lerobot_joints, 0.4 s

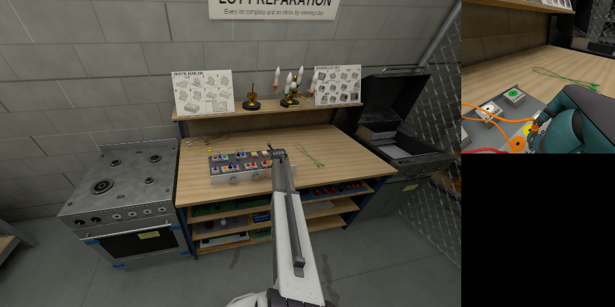R joints 24 84 202 -16 -37 69, 822 -343 104, 53 16 -83, 29 -96 0, 0, tips 15 40 122, 16 63 122, 7 33 72, -8 29 65, -17 30 58. Torso joints 692. Base. Camera 38 150 825, 77 -18 -61, -23 -97 0
{"j1.pos": 23.7, "j2.pos": 84.0, "j3.pos": 202.0, "j4.pos": -15.9, "j5.pos": -37.2, "j6.pos": 69.3, "grip.pos": 0, "thumb_x.pos": 15.4, "thumb_y.pos": 40.2, "thumb_z.pos": 121.8, "index_x.pos": 16.0, "index_y.pos": 62.8, "index_z.pos": 122.3, "middle_x.pos": 6.6, "middle_y.pos": 32.6, "middle_z.pos": 71.8, "ring_x.pos": -7.6, "ring_y.pos": 29.4, "ring_z.pos": 64.9, "little_x.pos": -17.0, "little_y.pos": 30.4, "little_z.pos": 57.8, "t1.pos": 692.4, "forward.pos": 0.0, "left.pos": 0.0, "turn_left.pos": 0.0}

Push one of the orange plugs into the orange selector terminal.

{"j1.pos": 23.7, "j2.pos": 84.0, "j3.pos": 202.0, "j4.pos": -15.9, "j5.pos": -37.2, "j6.pos": 69.3, "grip.pos": 0, "thumb_x.pos": 16.5, "thumb_y.pos": 47.8, "thumb_z.pos": 118.5, "index_x.pos": 16.6, "index_y.pos": 56.0, "index_z.pos": 121.2, "middle_x.pos": 6.6, "middle_y.pos": 32.6, "middle_z.pos": 71.9, "ring_x.pos": -8.6, "ring_y.pos": 29.1, "ring_z.pos": 63.4, "little_x.pos": -16.2, "little_y.pos": 30.5, "little_z.pos": 59.0, "t1.pos": 692.4, "forward.pos": 0.0, "left.pos": 0.0, "turn_left.pos": 0.0}
